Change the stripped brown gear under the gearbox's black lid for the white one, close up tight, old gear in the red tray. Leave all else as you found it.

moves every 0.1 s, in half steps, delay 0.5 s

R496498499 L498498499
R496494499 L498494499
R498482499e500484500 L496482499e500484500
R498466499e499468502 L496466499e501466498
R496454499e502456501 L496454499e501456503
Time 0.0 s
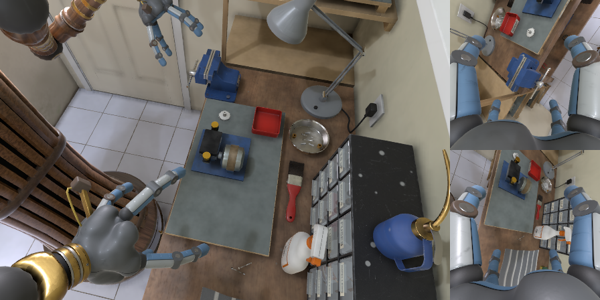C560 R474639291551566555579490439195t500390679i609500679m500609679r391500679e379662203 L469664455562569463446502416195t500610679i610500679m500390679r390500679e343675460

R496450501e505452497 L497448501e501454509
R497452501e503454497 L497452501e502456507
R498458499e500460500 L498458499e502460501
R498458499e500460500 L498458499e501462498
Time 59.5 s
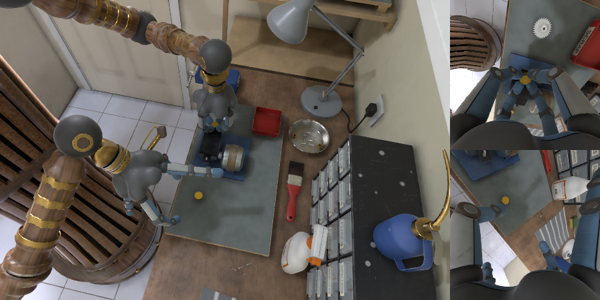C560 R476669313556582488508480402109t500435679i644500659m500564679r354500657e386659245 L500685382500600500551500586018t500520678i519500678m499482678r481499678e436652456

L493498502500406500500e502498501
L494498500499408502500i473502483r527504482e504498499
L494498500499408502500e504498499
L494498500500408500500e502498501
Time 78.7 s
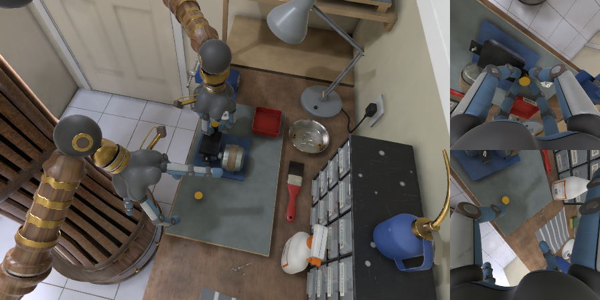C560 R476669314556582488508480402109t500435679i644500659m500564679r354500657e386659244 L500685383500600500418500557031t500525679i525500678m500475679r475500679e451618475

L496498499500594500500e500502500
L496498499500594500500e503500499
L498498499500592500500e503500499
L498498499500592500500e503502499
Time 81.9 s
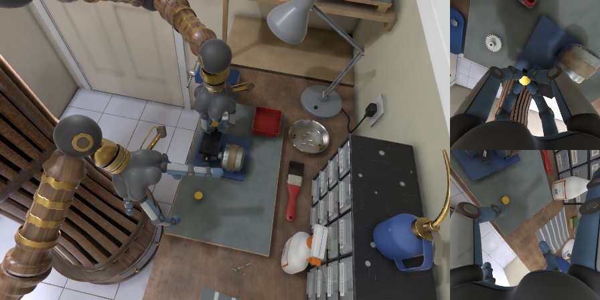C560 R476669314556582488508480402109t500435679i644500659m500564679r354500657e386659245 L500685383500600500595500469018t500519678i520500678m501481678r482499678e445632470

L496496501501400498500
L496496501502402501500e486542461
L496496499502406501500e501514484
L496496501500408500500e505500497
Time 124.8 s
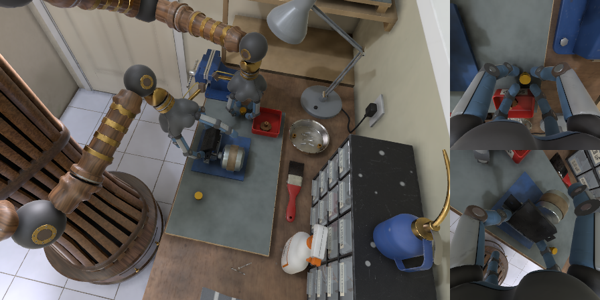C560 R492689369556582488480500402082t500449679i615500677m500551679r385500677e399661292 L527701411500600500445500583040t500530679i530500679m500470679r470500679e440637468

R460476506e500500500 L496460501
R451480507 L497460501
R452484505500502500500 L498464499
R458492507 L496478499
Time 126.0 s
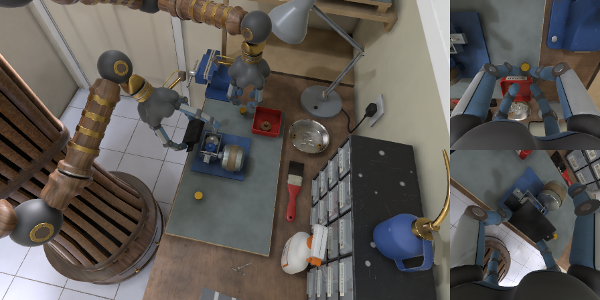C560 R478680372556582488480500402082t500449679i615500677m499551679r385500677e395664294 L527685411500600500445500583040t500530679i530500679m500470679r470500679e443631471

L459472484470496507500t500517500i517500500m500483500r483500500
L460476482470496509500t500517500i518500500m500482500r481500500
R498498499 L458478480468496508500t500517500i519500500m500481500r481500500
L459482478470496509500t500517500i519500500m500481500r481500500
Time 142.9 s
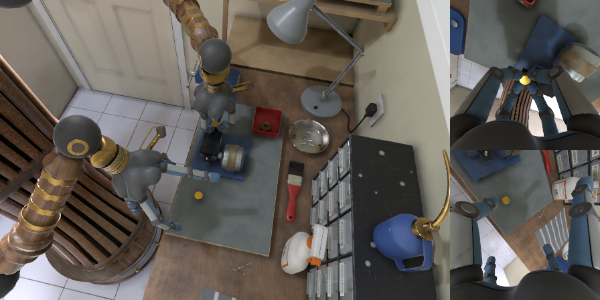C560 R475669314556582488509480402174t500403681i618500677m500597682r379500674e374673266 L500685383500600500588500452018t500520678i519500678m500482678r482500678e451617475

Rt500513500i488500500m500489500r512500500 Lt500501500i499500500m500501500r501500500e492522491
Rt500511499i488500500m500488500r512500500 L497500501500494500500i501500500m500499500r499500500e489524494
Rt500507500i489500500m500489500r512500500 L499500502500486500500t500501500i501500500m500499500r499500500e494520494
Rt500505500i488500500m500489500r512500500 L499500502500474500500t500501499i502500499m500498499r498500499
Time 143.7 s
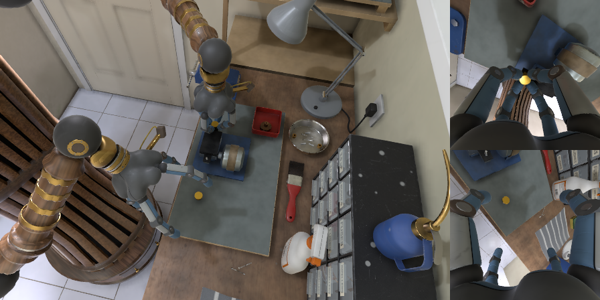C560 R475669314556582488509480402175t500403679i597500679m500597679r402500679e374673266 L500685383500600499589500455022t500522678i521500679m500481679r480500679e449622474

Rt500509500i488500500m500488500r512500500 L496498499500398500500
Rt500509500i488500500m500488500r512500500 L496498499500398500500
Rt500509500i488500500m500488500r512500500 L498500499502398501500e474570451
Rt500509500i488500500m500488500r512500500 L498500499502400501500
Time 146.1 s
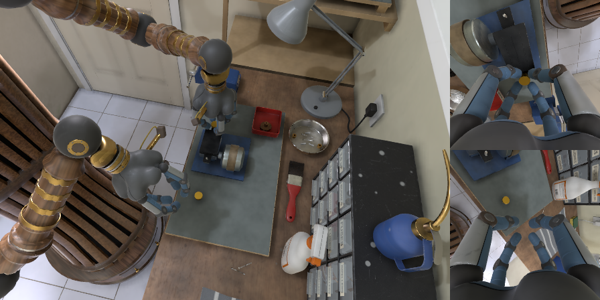C560 R475669314556582488509480402032t500471677i524500677m500524677r476500676e374673266 L500685383500600500412500452027t500523678i523500678m500477678r476499678e436652455

Rm500501500 L496498499500406500500e503498499
L496498499500428500500e502498501
L496498499501468498500
hold
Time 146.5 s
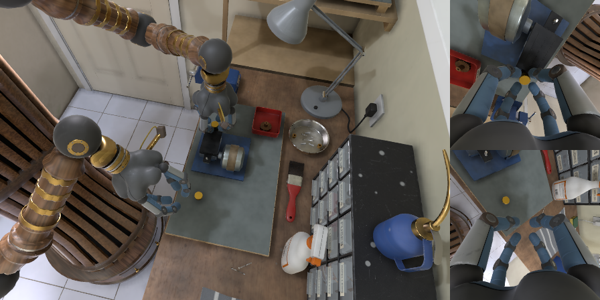C560 R475669314556582488509480402038t500471679i529500679m500528679r472500679e374673266 L500685383500600500465500406029t500524679i525500679m500475679r475500679e436652456

L498498499500500500500
hold
hold
L496498501t500495500i495500500m500504500r506500500e505490510
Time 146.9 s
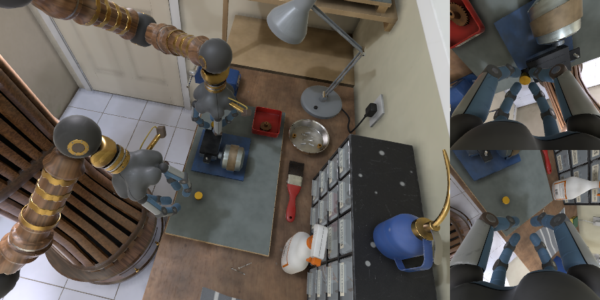C560 R475669314556582488509480402040t500470679i529500679m500530679r471500679e374673266 L500685383500600500523500403031t500525679i525500679m500475679r475500679e436652455

L496498501500502500500e509480518
Lt500495500i495500500m500504500r506500500e511478518
L496498501500502500500t500499500i495500500m500505500r506500499e511480516
L497500501500508500500i499500499m500505500r501500499e508484513
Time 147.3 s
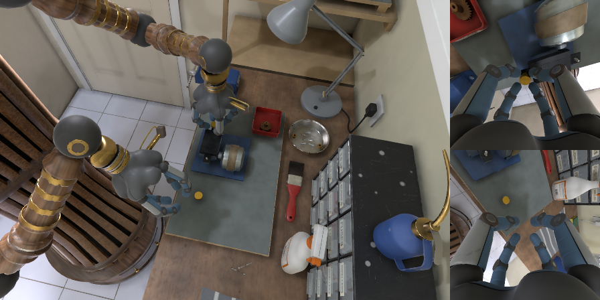C560 R475669314556582488509480402040t500470679i529500679m500530679r471500679e374673266 L500685383500600500524500403031t500525679i526500679m500475679r475500679e436652455

L497500501500514500500t500500499i500500499m500505500r501500499e507486511
L496500499500530500500t500495497i493500496m500505497r508499496
L496500499500550500500t500487494i482500491m500515491r520499490e511482512
L496498499500574500500t500480489i472500484m500525483r528499483
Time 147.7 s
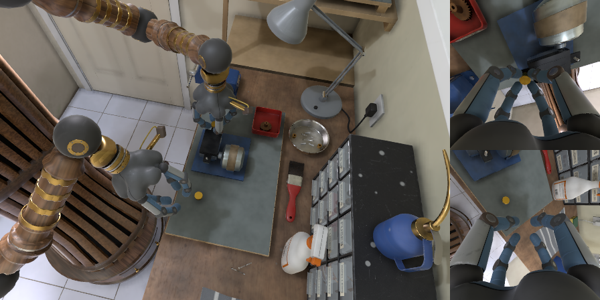C560 R475669314556582488509480402040t500470679i529500679m500530679r471500679e374673266 L500685383500600500523500403023t500521679i522500679m500478679r480500680e438648459

L496498499500594500500t500479489i470501482m500527482r530499481
L497498501500602500500m500528482r529500481
L497498501500602500500t500481489e530432535
L496498501500602500500
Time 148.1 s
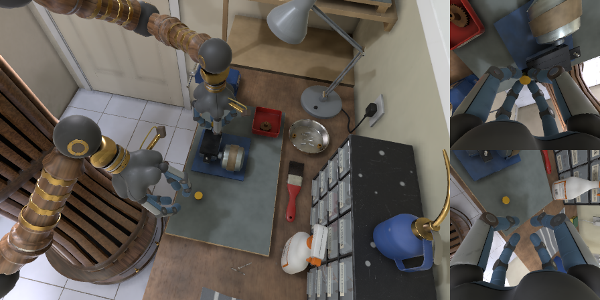C560 R475669314556582488509480402040t500470679i529500679m500530679r471500679e374673266 L500685383500600500505500400021t500521679i521500679m500481679r481501679e439644462

L496498501500602500500
L496498501500598500500
L496498501500594500500e521456513
R496498499 L496498501500594500500e513476504
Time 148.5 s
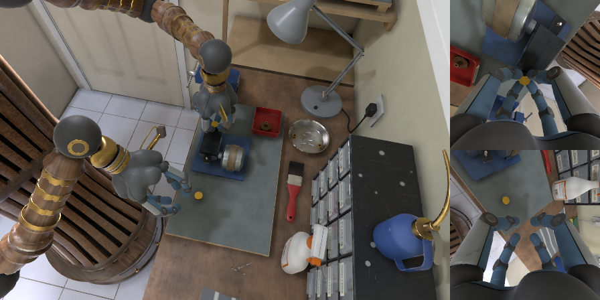C560 R475669314556582488509480402040t500470679i529500679m500530679r471500679e374673266 L500685383500600500438500421018t500519678i520499679m500481678r482500679e445631470

L496498501500594500500e504494499
L496498501502592501500e503502497
L496498501502592501500i472503482m501528481e503504497
L496498501500594500500e501502498
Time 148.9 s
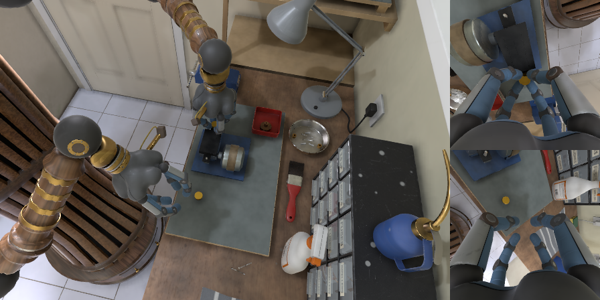C560 R475669314556582488509480402040t500470679i529500679m500530679r471500679e374673266 L500685383500600500401500487018t500519678i520499678m500481679r482500679e451619475

L494498500500594500500e501502498
L494498500502592501500e503502497
L494496500502592501500e503502497
L494496500500594500500e501502498
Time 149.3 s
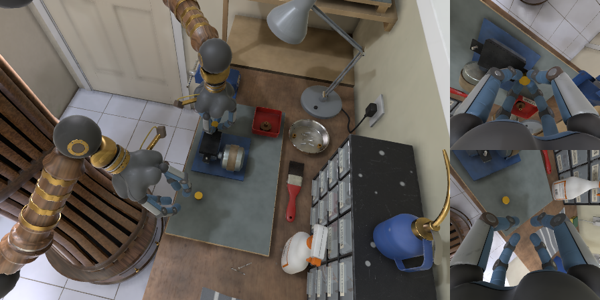C560 R475669313556582488509480402040t500470679i529500679m500530679r471500679e374673266 L500685383500600500417500556018t500519678i519499678m499481679r482500679e451618475

L494498500500594500500e500502500
L493496502500592500500e501502498
L493496502502592501500e503502497
L495496503503592499500e503500499
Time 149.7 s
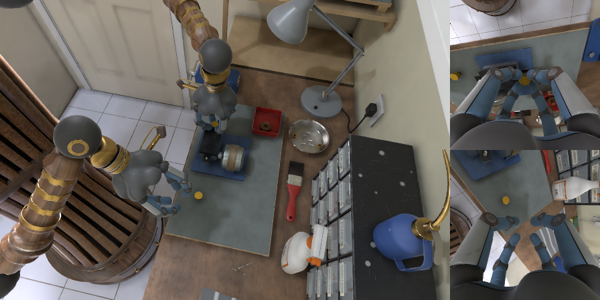C560 R476669313556582488509480402040t500470679i529500679m500530679r471500679e374673266 L500685383500600500475500597018t500519678i519499678m499481678r482500679e451618475

L495496503500594500500e500500500
L495496503500594500500e500500500
L495496503500592500500i472503483m502528481r529499481e501502498
L495496503502592501500e503502497
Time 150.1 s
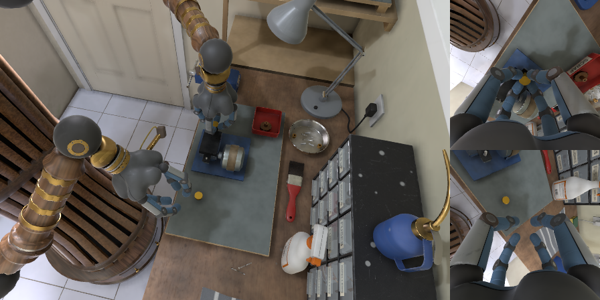C560 R475669313556582488509480402040t500470679i529500679m500530679r471500679e374673266 L500685383500600499545501589018t500519678i519499678m499481678r482500679e451618475

L495498503502592501500e503500499
L495498503500594500500e500500500
L495498503500588500500i471504482m502528481r528497482e500502500
L497496503502552501500
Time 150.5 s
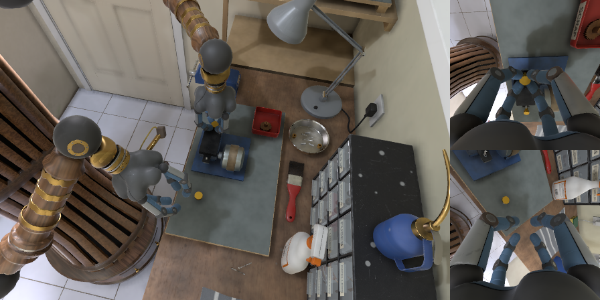C560 R475669313556582488509480402040t500470679i529500679m500530679r471500679e374673266 L500685383500600500593500536018t500519678i519499678m499481678r482501679e451618475

L497496503502516501500
hold
hold
hold
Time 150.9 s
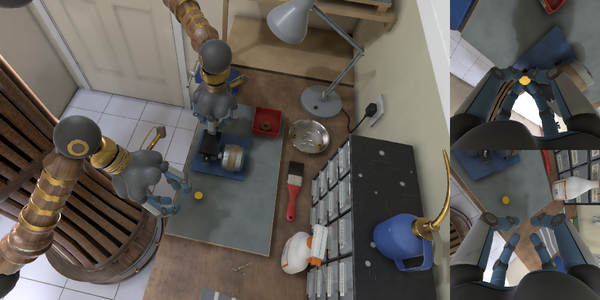C560 R475669313556582488509480402040t500470679i529500679m500530679r471500679e374673266 L500685383500600499594500466018t500519679i520500679m500482678r482501678e451618475

Lt500486492i479502488m500520487r520499488e494518494
Lt500496498i494500497m500506497r506500497e489530490
L497498503500490500500t500501500i501500500m500499500r499500500
L497498501501480498500t500501500i501500500m500499500r499500500
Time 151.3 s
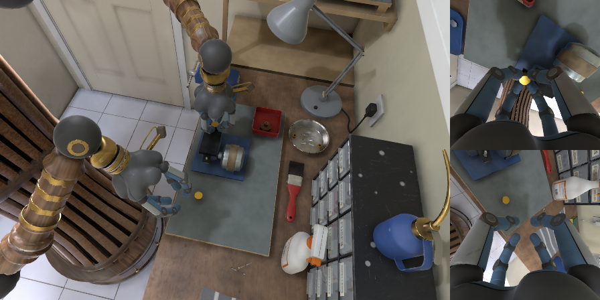C560 R475669313556582488509480402040t500470679i529500679m500530679r471500679e374673266 L500685383500600500588500452018t500519679i520501679m501482678r482500678e451617475

L497498501503464499500t500501500i502499500m500498500r498500500
L497498501502448501500t500501499m500498499r498500499
L498500499500426500500t500503499i504500500m500496500r497501499
L498498499500406500500t500503499
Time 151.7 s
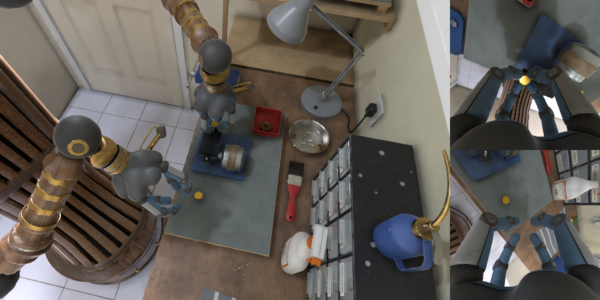C560 R475669313556582488509480402040t500470679i529500679m500530679r471500679e374673266 L500685383500600499588500453020t500521679i521501679m501481678r482500679e449622474

L498498499500398500500t500502500r498501500e474568464
L496498499502398501500i501500500
L496498499502398501500t500499500r499500500e474568453
L498498499503400499500m499499500
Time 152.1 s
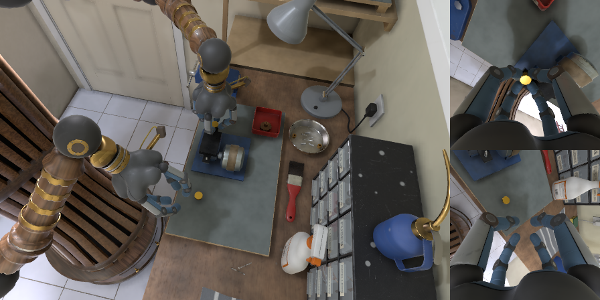C560 R475669314556582488509480402040t500470679i529500679m500530679r471500679e374673266 L500685383500600500599500484024t500523679i523500679m501479678r478499679e446629471

L496500499503402499500i500499500r499500500
L496500499500406500500e486536468
L498498499500408500500t500501500e499510489
L498498499502408501500e505500497
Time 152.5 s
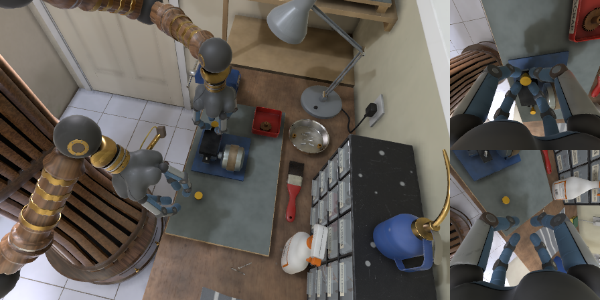C560 R475669314556582488509480402040t500470679i529500679m500530679r471500679e374673266 L500685383500600499581501558030t500526679i525501679m501476678r476500678e439644463

L498498499500408500500m500499500e504498499
L496498499501408498500e504498501
L496498499500408500500e504498499
L497498497500408500500e504498499
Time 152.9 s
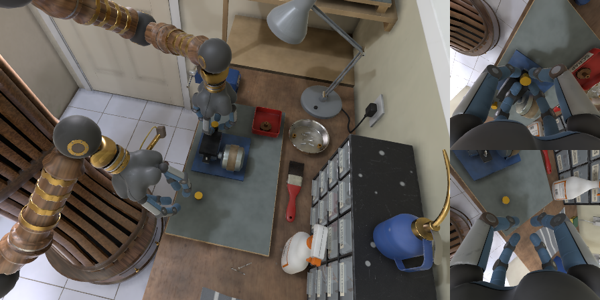C560 R475669313556582488509480402040t500470679i529500679m500530679r471500679e374673266 L500685383500600499519501598030t500525679i525500679m500475678r475500678e435652456

L498498499500408500500e503498499
L498498499500408500500e502500501
L498498499500406500500e502500501
L496498501500406500500e502498501
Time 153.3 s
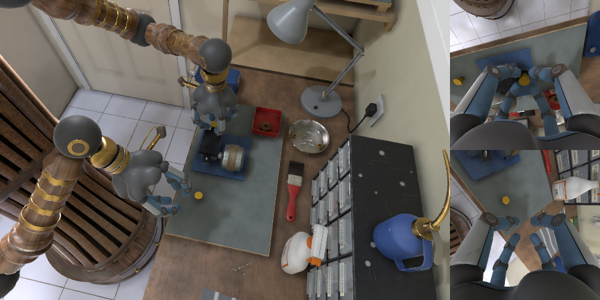C560 R475669314556582488509480402040t500470679i529500679m500530679r471500679e374673266 L500685383500600500450500586031t500526679i525501679m500475678r475500678e436652456

L496498501500408500500e499498502
L498498499501408498500e500500500
L498500499501408498500e502500501
L496498499500408500500e501500503
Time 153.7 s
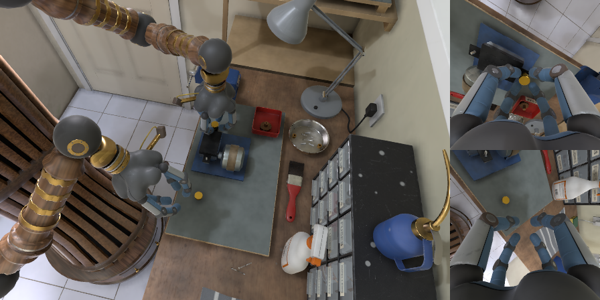C560 R475669313556582488509480402040t500470679i529500679m500530679r471500679e374673266 L500685383500600500405500531032t500526679i525500679m500474678r475500678e436652455

L498498499498408499500e502498501
L498500499500408500500e501498503
L496498501500408500500e502500501
L496498499501408498500e500500500
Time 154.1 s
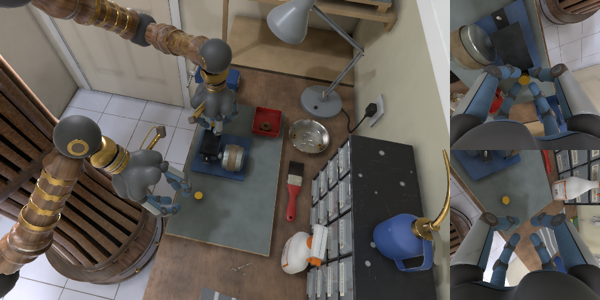C560 R475669314556582488509480402040t500470679i529500679m500530679r471500679e374673266 L500685383500600500408500460032t500526679i525500679m500474678r475500678e436652455

L496498499501406498500e500500500
L498498499500414500500e502498501
L498498499500448500500e502498501
hold
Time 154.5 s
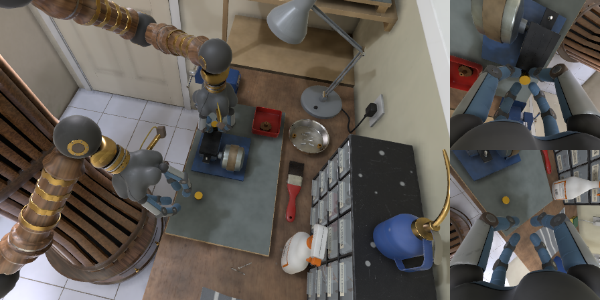C560 R475669314556582488509480402040t500470679i529500679m500530679r471500679e374673266 L500685383500600500457500410031t500525678i525500679m500474678r475500678e436652455

L496498499500498500500
hold
Lt500498501i497500500m500502501r502500501
Lt500496501i495500500m500504501r504500501e507490511
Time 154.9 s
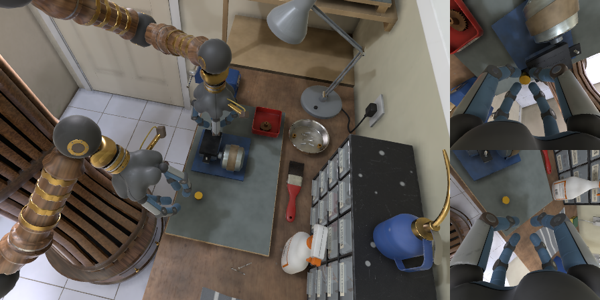C560 R475669313556582488509480402040t500470679i529500679m500530679r471500679e374673266 L500685383500600500521500402031t500526678i525500679m500474678r475500678e436652455

Lt500495500i494500500m500505500r505500500e511482518
L497498501500502500500t500494500i494500500m500506500r506500500e511480518
L497498501500504500500t500494499i499500499m500506499r506500499e509480518
L496498501500508500500t500500499m500506500r503500500e506484513
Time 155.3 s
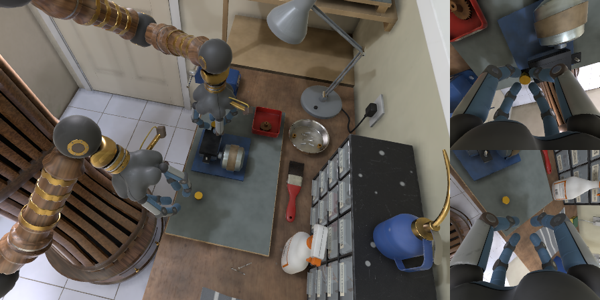C560 R475669314556582488509480402040t500470679i529500679m500530679r471500679e374673266 L500685383500600500524500403031t500525679i525500679m500475679r475500679e436652455

L496500501500514500500t500494497i491500496m500507496r507500496e507488511
L497500501500530500500t500487493i479500490m500517490r518500490
L498498499500550500500t500483491i475500487m500520487r521499487e510480514
L496498499500574500500t500482490i474501485m501523486r523499486
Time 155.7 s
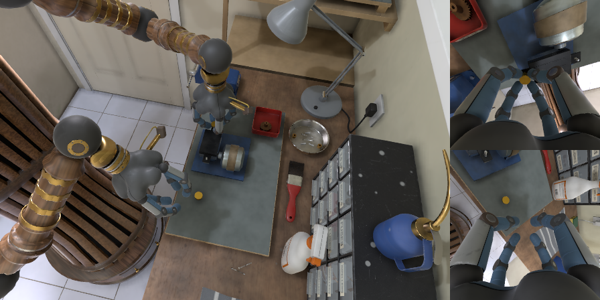C560 R475669313556582488509480402040t500470679i529500679m500530679r471500679e374673266 L500685383500600500523500403021t500521680i521500680m500480680r480500680e438648459

L496498501500594500500t500481489i472501483m501525483r526499483
L496498501500602500500t500479488i470502481m501528481r528500481
L496498501500602500500t500480488e532432536
L496498501500602500500r528500482
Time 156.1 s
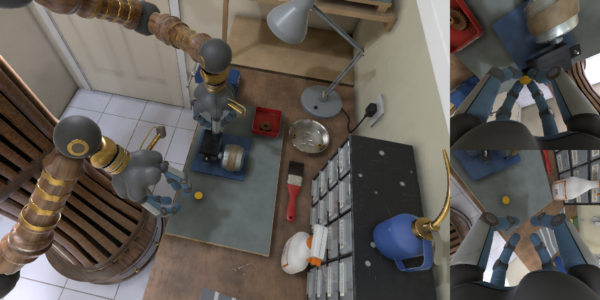C560 R476669313556582488509480402040t500470679i529500679m500530679r471500679e374673266 L500685383500600500499500400019t500520679i520499679m499481679r481501679e440644462

L496498501500602500500
L496498501500600500500
L496496501502596501500e523454512
L496496501501594503500e514478503
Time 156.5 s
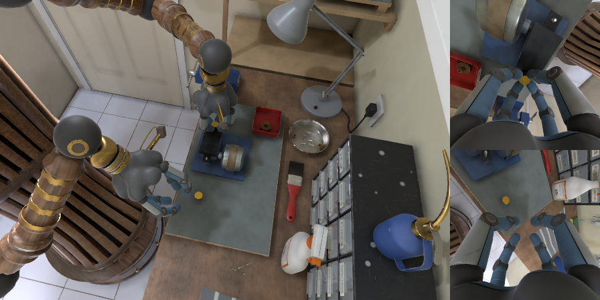C560 R475669314556582488509480402040t500470679i529500679m500530679r471500679e374673266 L500685383500600500431500427018t500519679i520499679m500481679r482500678e445631470

L496498501499594502500i470505482m502529481e504494499
L496498501500594500500e503500499
L496496501503594499500e503502497
L496498501502594501500e505500497
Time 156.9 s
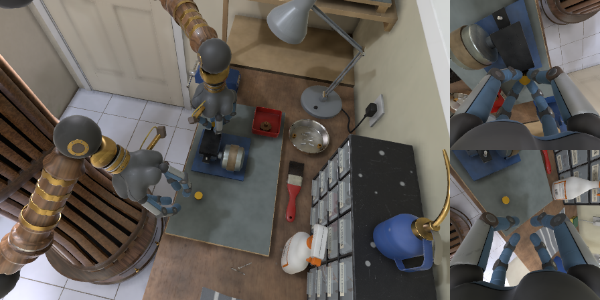C560 R475669313556582488509480402040t500470679i529500679m500530679r471500679e374673266 L500685383501600500400501496018t500519679i519498679m499481679r482500679e451619475

L496498501502594501500e504500499
L494496500502594501500e502502501
L494496500500594500500e503498499
L494496500500594500500e503500499
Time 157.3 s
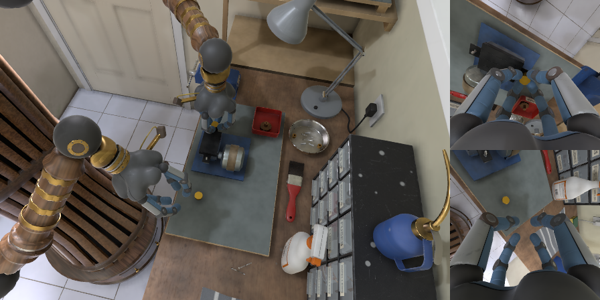C560 R475669314556582488509480402040t500470679i529500679m500530679r471500679e374673266 L500685383500600500422501563018t500519679i519498679m499481679r482500679e451618475

L493496502503594499500m503529481r528499481e503502499
L495496503503594499500e503500499
L496496501500592500500e501500498
L495496503500592500500e501500498
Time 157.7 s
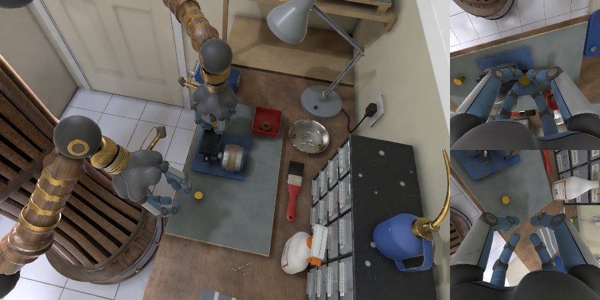C560 R476669313556582488509480402040t500470679i529500679m500530679r471500679e374673266 L500685383500600499484501599018t500519679i519499679m499481679r481500679e451618475

L495496503501594498500e501500498
L495496503503594499500e503500499
L495496503502594501500e503500499
L495496503500594500500e501500498
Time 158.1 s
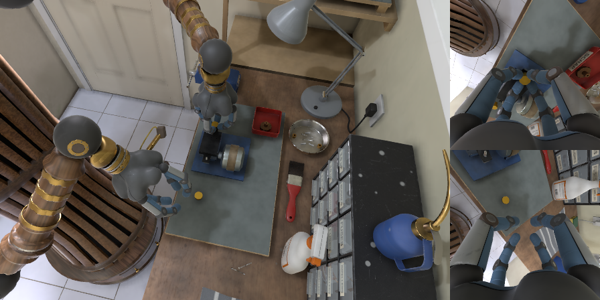C560 R475669313556582488509480402040t500470679i529500679m500530679r471500679e374673266 L500685383500600500553500585018t500519679i519499679m499481679r481500679e451618475

L495496503500594500500e500500500
L495496503500594500500e503500497
L496496501500586500500e501502498
L497496501501552498500
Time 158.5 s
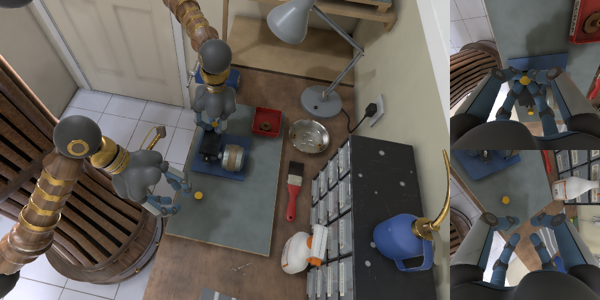C560 R475669313556582488509480402040t500470679i529500679m500530679r471500679e374673266 L500685383500600500596500528018t500519679i519500679m499481679r481500679e451618474

L497496501500518500500
hold
hold
Lt500485491i477503486m503522486r522499487e493518496
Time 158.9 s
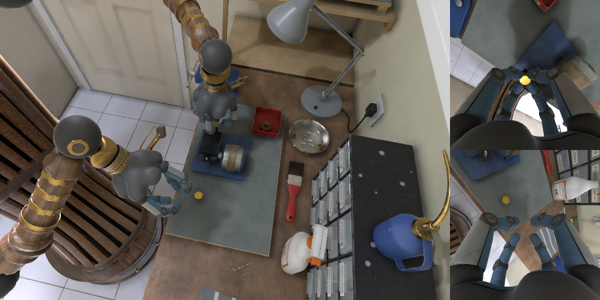C560 R475669314556582488509480402040t500470679i529500679m500530679r471500679e374673266 L500685383500600500591500459018t500520679i519500679m500482679r481500678e451618475

L496496501501496498500t500495497i492501496m501508496r508500496e490528492
L497496501501490498500t500501500i501500500m500499500r499500500e492522493
L497496501500482500500t500501500
L497498501500466500500t500501500i501499500m500498500r498500500
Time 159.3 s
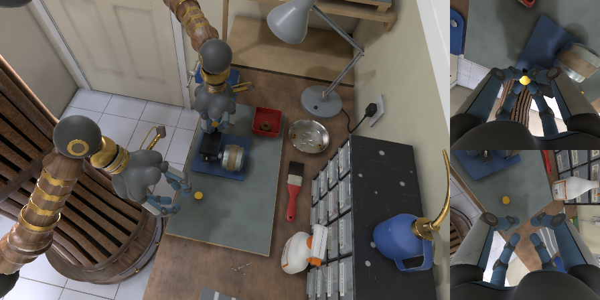C560 R475669314556582488509480402040t500470679i529500679m500530679r471500679e374673266 L500685383500600500588500452018t500519679i519500679m500482679r481500678e451618475

L498498499500450500500t500501499i502499499m500498499r499500499
L496498499500426500500t500504499i506500499m500495499r496501499
L496498499500406500500t500504499i505500499m500495500r496501499
L498498499502400501500t500502500i503500500e474568464
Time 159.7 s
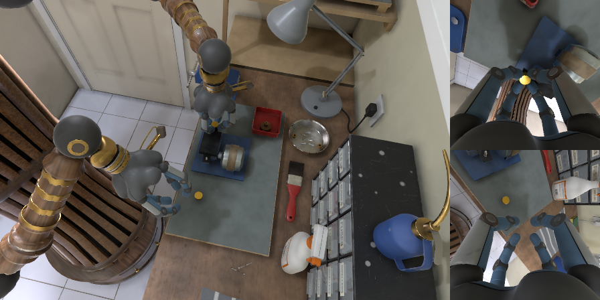C560 R475669314556582488509480402040t500470679i529500679m500530679r471500679e374673266 L500685383500600500591500459022t500522679i521501680m500480679r479500679e449622473

L498498499502400501500
L496500499500398500500
L496500499501398498500r500500501e472568451
L496498499503402499500
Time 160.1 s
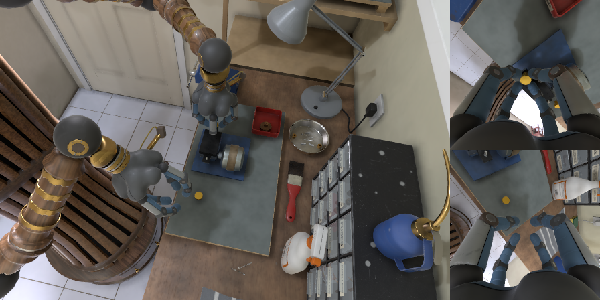C560 R475669314556582488509480402040t500470679i529500679m500530679r471500679e374673266 L500685383500600499599500513029t500525678i525500679m500476678r476500678e444632470

L496498499502406501500e490534467
L498498499502408501500e501506490
L498498499500408500500e504498499
L498498499500408500500e504498499
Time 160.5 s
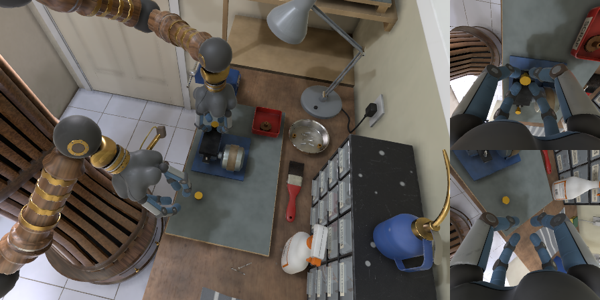C560 R475669314556582488509480402040t500470679i529500679m500530679r471500679e374673266 L500685383500600499560501580031t500526679i526500679m500475679r474500678e437648460

L496498499500408500500e504498499
L497498497500408500500e504498499
L498498499500408500500e502498501
L498498499500408500500e502498501
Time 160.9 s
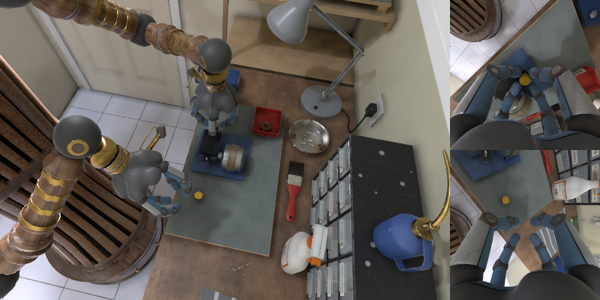C560 R475669313556582488509480402040t500470679i529500679m500530679r471500679e374673266 L500685383500600500492500600031t500526679i526500679m500475679r474500679e436652456

L496498499500408500500e502500501
L496498499500408500500e502500501
L497498501500408500500e502500501
L497498501500408500500e502500501
